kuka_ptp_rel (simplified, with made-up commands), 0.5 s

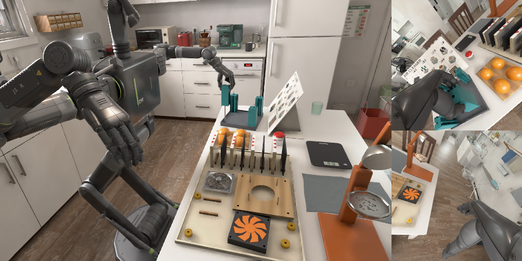R joints 90 108 -50 129 90 -92 41, 274 -456 1160, 0 0 -100, 94 -35 0, 96, tips 15 -12 123, 21 106 124, 4 106 125, -13 107 122, -28 104 102. L joints 92 114 -91 120 90 -53 1, 308 488 990, 0 -1 -100, -99 10 0, 34, tips 14 -19 124, 23 -72 125, 6 -65 125, -10 -43 56, -22 -42 51. Torso joints 307. Base. Camera 600 -840 1452, -31 83 -47, 95 32 -6

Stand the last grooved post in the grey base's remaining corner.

R: PTP_REL {A1 0.13, A2 -0.26, A3 0.53, A4 -0.26, A5 0.22, A6 -0.56, A7 -0.07}
L: PTP_REL {A1 -3.79, A2 -2.05, A3 -10.73, A4 -1.96, A5 -6.36, A6 13.29, A7 1.16}
L: GRIP(19.7)
SET_torso({t1 -2.5})
